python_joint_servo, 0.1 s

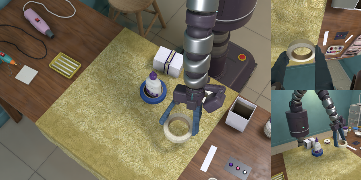R joints -30 20 13 22 2 3 -12, 649 259 109, 33 26 -91, -31 94 15, 109. Torso joints 268. Camera 1160 486 1448, -34 -33 -88, -61 79 -6
arm.servo_j([-0.528, 0.344, 0.219, 0.383, 0.031, 0.053, -0.212])
arm.gripper.move(0.109)
torso.move(0.268)

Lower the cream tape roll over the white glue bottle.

arm.servo_j([-0.423, 0.301, 0.192, 0.421, -0.008, 0.057, -0.194])
arm.gripper.move(0.085)
